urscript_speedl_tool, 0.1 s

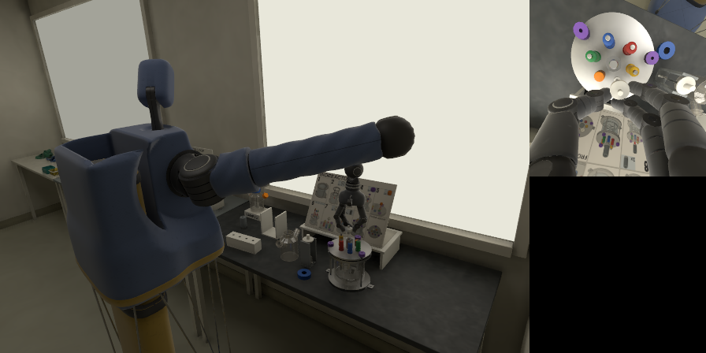R 328 720 1342, -5 100 -3, -91 -4 42, 10, tips 0 -20 175, 15 25 178, -15 -1 176. Base. Camera 954, -2 33 95, 100 6 0

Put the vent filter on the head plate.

speedl(in_tool([-0.002, -0.004, 0.023, -0.01, 0.03, 0.00]), a=5)
rq_move(255)
set_thumb([0.000, 0.000, 0.000])
set_index([0.000, 0.000, 0.000])
set_middle([0.000, 0.000, 0.000])
set_base([0.000, 0.000, 0.00])
